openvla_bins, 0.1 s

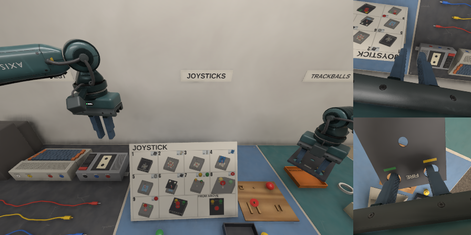R 484 179 515, 0 86 50, 57 41 -71, 48. L -203 47 403, -1 86 51, -100 -5 7, 21. Base. Camera 627, 0 -86 -51

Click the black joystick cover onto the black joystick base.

125 130 127 128 117 122 98 128 128 128 128 128 128 48 128 128 128
